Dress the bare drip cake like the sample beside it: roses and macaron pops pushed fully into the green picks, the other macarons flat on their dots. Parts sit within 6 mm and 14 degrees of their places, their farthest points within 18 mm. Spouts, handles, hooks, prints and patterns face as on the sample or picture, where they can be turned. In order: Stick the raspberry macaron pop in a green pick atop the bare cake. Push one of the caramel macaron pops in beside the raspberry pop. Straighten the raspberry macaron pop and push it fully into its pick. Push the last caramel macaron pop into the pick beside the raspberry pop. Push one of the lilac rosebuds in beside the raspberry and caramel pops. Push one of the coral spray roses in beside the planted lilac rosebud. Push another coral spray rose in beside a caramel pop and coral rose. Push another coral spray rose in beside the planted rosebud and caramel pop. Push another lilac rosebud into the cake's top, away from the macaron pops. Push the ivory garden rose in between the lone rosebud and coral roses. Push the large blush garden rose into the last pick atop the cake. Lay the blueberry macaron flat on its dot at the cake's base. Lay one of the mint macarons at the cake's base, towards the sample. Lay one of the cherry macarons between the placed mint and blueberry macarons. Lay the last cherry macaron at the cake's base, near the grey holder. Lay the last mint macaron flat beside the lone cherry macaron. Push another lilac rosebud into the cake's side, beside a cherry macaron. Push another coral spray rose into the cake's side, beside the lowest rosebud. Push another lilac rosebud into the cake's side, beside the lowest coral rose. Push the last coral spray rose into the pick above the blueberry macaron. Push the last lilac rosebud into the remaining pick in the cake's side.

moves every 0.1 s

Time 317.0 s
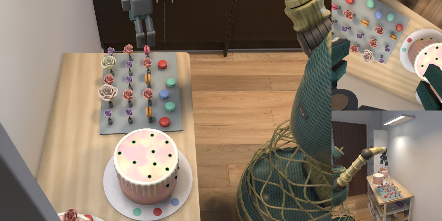C553 R486690460500600501522501402112e566637550

hold
R500498500
R500495499e500496500
R500491499e500491500
R501488499e500487500
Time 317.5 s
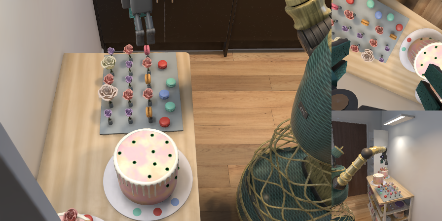C553 R486687460500600501522501402112e566635550

R501484500e500483500
R500480500e500480500
R500476500e500478500
R501474499e501477499
R501475499e501478499
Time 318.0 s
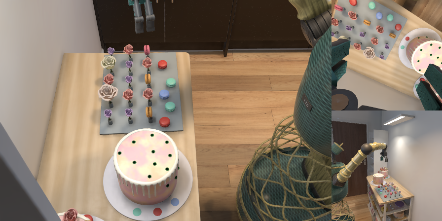C553 R486675460500600500522501402112e567624550

R500479500e500480499
R500481500e500481500
R500480500e500480500
R501480499e500480500
R501479499e500480500
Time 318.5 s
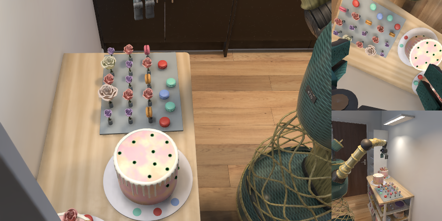C553 R486664460500600501522501402112e567613550

R500480499e500480500
R500480500e500480500
R500480500e500480500
R500480500e500480500
R500481499e500480500
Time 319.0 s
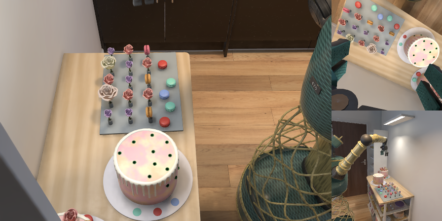C553 R486654460500600501522501402112e567602550

R501481499e500481500
R501481500e500481500
R500481500e500481501
R500479499e500480500
R500480499e500480500
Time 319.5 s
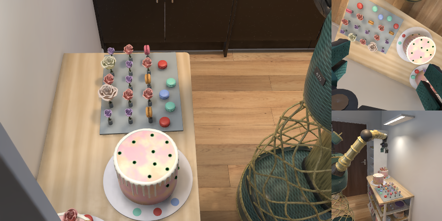C553 R486642460500600500522501402112e567591550

R501480499e500480500
R501481500e500480501
R500479500e500479500
R500479500e500479500
R500479499e500479500
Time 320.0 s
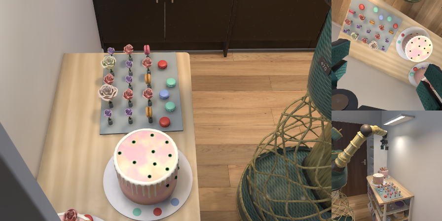C553 R486631460500600501522501402112e567580550

R500479499e500479500
R500478499e500479500
R501479500e500479500
R501479500e500479500
R500480500e500480501
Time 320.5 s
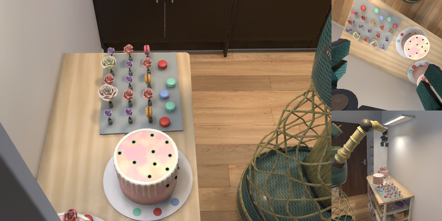C553 R486620460500600501522501402112e567568550

R500484499e499481501
R500489499e499484501
R500493499e499491501
hold
R500498500
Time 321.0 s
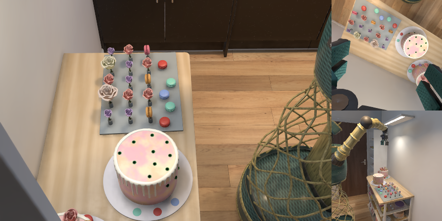C553 R486616460500600501522501402112e566562550

hold
hold
R501499499
hold
B500500508
B500500522
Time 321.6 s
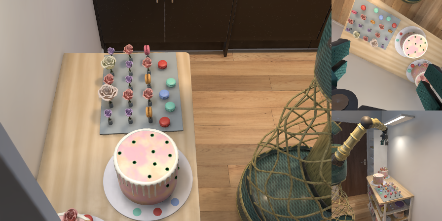C553 R486615457500600500524500403112e565562549

R500500497 B500500538
B500500552
R500500495 B500500561
B500500566
B500500567
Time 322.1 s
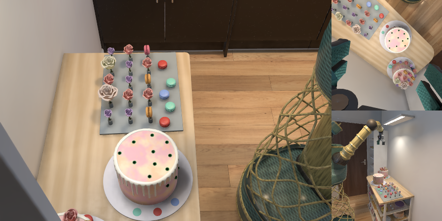C553 R488616422500600500542501409112e548562527

B500500563
B500500555
B500500544
R500499501 B500500529
R500499502
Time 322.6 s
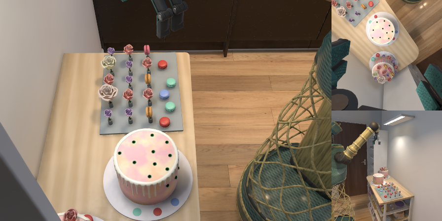C553 R497615388499600501558501419112e536562503

R500499504
hold
hold
hold
hold
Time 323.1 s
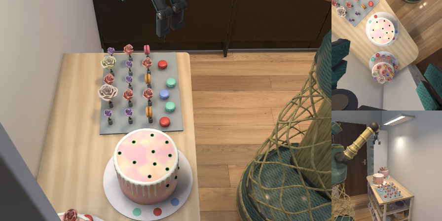C553 R496615389500600500558501418112e536562503

hold
hold
hold
hold
R500504503
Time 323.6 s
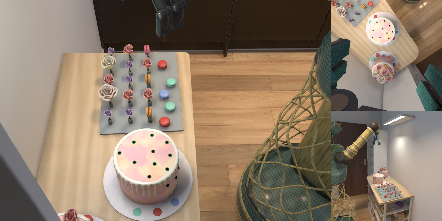C553 R496616389499600500558501418112e536562503

R500508509
R499513515500497500500
R497518519500494500500
R496526525499489499500
R496532530499484499500e486525535
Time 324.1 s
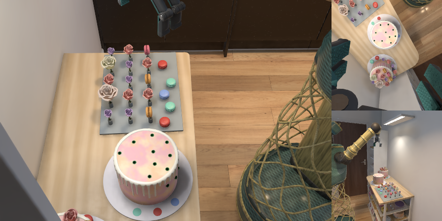C553 R495626399500600500568500426112e534566513

R495535534499482499500e485529537
R495535535500482498500e487529536
R496534534500482498500e489529535
R496535533500481499500e490531535
R496535533499481499500
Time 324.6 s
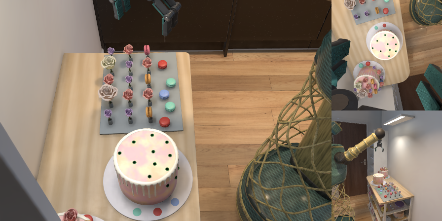C553 R492644417503600499588497452112e527583533

R495535534499482499500
R495535535500482499500
R496535534500482499500
R496535533500482499500e497536531
R496534533500481499500e499538531
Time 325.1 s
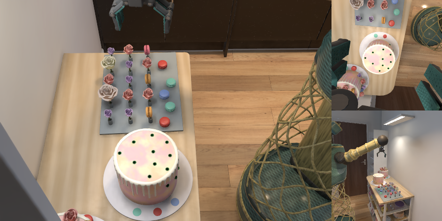C553 R489665438505600499599495489112e525601551

R496535534500481499500
R495536534499482499500
R495535534499482499500
R496534534500482499460
R496535534500482499460
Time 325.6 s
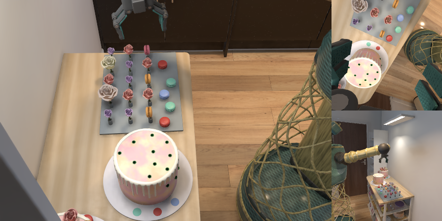C553 R486683455508600500598492521109e527621567

R496535534499482499460
R496536534499482499460
R496536534499481499479
R496535534498481499500
R496535533498482499500
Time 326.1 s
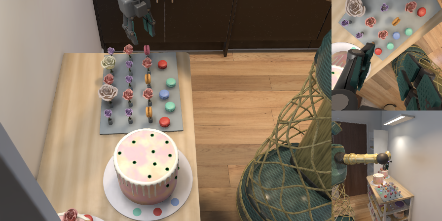C553 R483704476511599499582492557050e534644581

R496535534498482499500
R496534534498481499500
R496535533498482499500
R496535534499482499500
R496535534498481499500e521531513
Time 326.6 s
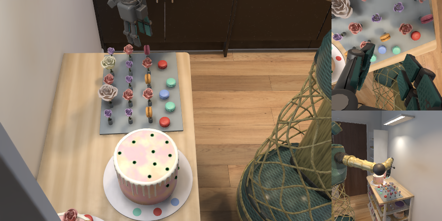C553 R480724495514599499557493582050e545667591

R496535534498482499500e521529511
R496535534498482499500
R496534533498481500500
R495534534498482500500
R496535534498482499500
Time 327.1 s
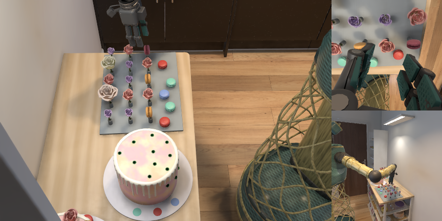C553 R477743514516599499525497597050e556682596

R496535534498481499500e515516505
R496534532499482499500e513514504
R497532530499483500500
R498529525498486500500
R501523514499491500500
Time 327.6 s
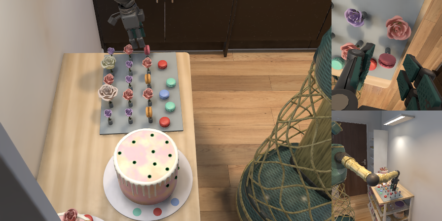C553 R475762530518598500495501600050e563688598

R502515504
R503506498
hold
hold
R502498497
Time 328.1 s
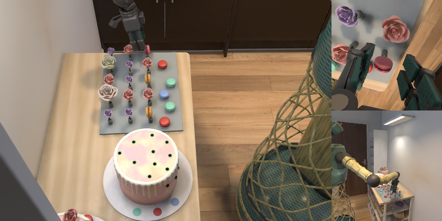C553 R475765531518598501494500600050e564687599

R503499497
R507504497500500501500e506509501
R511511498499500501500
R514521499498500501500
R513528498498500501500e510512501
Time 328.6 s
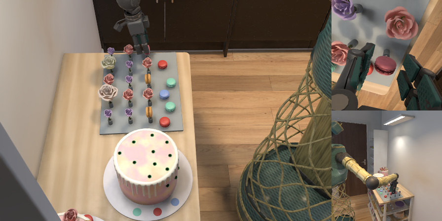C553 R479770531517599499493502600050e567691600

R509525498
R504516498
R501507498
hold
hold
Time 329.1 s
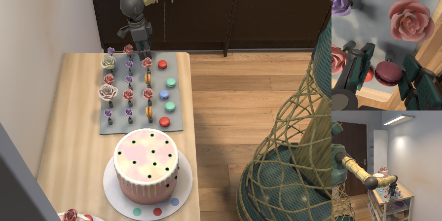C553 R481777530516599499493503600050e568693599

R500501500500500500491
hold
R500501501
hold
hold
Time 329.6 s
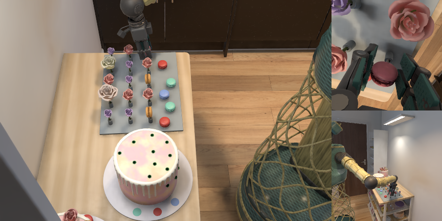C553 R482777530516599499494502600041e568693599

hold
R500501500500500501497
hold
R500501500
hold
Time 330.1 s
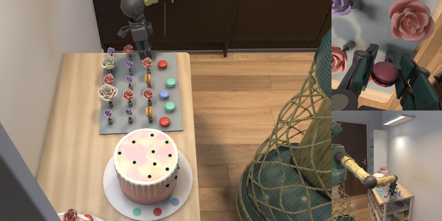C553 R481777530515599499493502600039e569693599

hold
hold
R500496501
R500489501
R500484501e503502501
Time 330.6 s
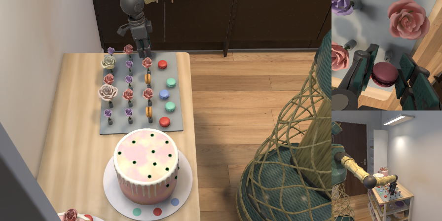C553 R481774530515599498493503600039e569693600

R500482500e503502501
R500479500e502499501
R500477499e502499501
R501471498e502500501
R502465494e499498500
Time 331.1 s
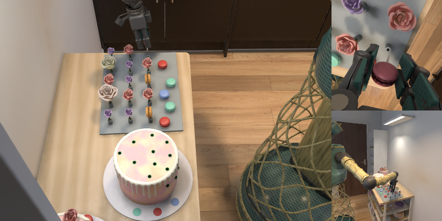C553 R481764531515599498494503600039e571693601

R504461480e493493499
R507462466501501500500e485489496
R508469454e476483493
R510479447e471475492
R511485443500500500500e467470489
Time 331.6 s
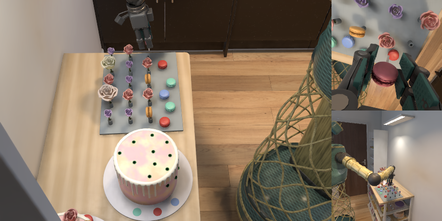C553 R484746510515599499495502600039e561685598

R511489442
R510491444
R509493447500501500500
R508493449499501501500
R508493450
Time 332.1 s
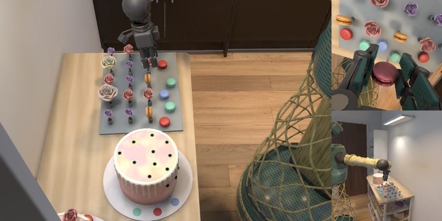C553 R489742484514599500495501600039e538656586

R508493450
R507493448499501500500e467456459
R507493447e469464456
R507493447e472470456
R507493449499501500500e474473454
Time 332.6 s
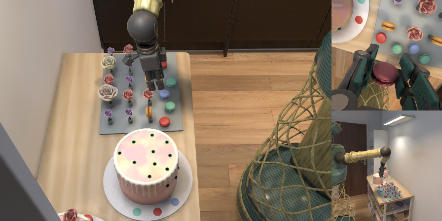C553 R495737455514599500496500600039e519630560

R506494450e475476450
R505494449499500501500e477479448
R507493446e480481448
R510491443e482483447
R511490443500501500500e484485446
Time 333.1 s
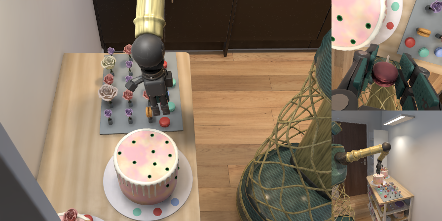C553 R499734427513599500496500600039e507618531

R509491444e487487446
R508493446499501501500e490489447
R507493448499501501500e492491450
R508493450e494494453
R507499462
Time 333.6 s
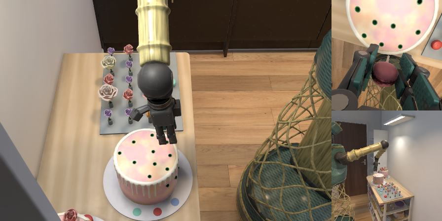C553 R505729396512599501498499600039e502612502

R503508481
R500510495
hold
hold
hold
